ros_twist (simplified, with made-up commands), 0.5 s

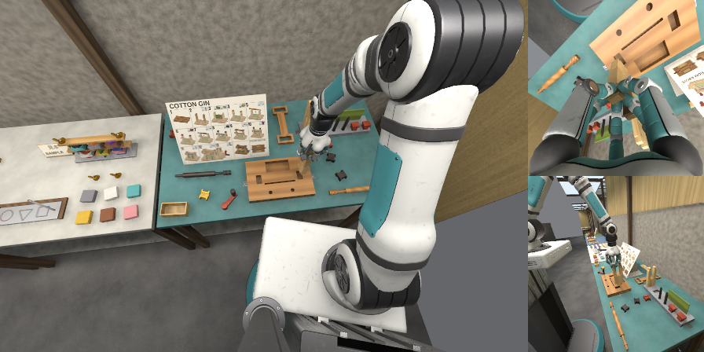R 484 97 1043, 1 0 -100, 96 28 0, 11, tips 0 -13 146, 17 -5 146, 7 11 145, -7 12 145, -17 -5 146. Base. Camera 3 198 1797, 43 7 -90, 16 -99 0

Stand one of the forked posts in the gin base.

twist: {linear: {x: -0.012, y: 0.012, z: -0.021}, angular: {x: 0.00, y: 0.00, z: 0.00}}
gripper: {position: 0.015}
thumb: {thumb_x: 0.000, thumb_y: 0.000, thumb_z: 0.000}
index: {index_x: 0.000, index_y: 0.000, index_z: 0.000}
middle: {middle_x: 0.000, middle_y: 0.000, middle_z: 0.000}
ring: {ring_x: -0.002, ring_y: 0.000, ring_z: 0.002}
little: {little_x: 0.000, little_y: 0.000, little_z: 0.000}
cmd_vel: {linear: {x: 0.000, y: 0.000}, angular: {z: 0.000}}
